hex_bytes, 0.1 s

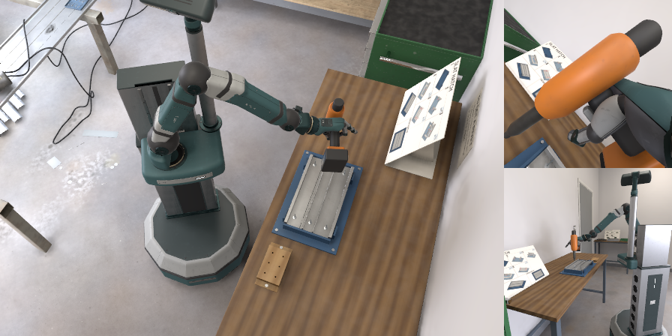R 289 1303 940, 50 87 2, 87 -50 -2, 38, tips 18 5 124, 22 91 128, 8 25 81. Base. Camera 1542, -3 85 53, 100 3 0

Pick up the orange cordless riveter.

7527387C585675E779A5B800800800800800800800800800800800800
